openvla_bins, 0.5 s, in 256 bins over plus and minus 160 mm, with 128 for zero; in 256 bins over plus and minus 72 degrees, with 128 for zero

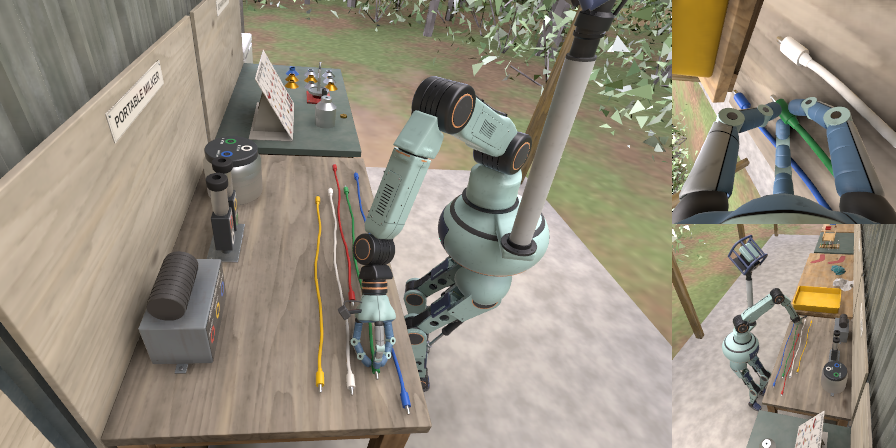R 89 309 855, 0 100 -9, -12 9 99, 13, tips 0 -12 145, 15 6 146, -14 7 146. Base. Camera 1607, 8 -78 -63

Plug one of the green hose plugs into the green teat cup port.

129 116 119 128 128 128 0 128 126 128 127 127 127 130 126 127 128 128 128
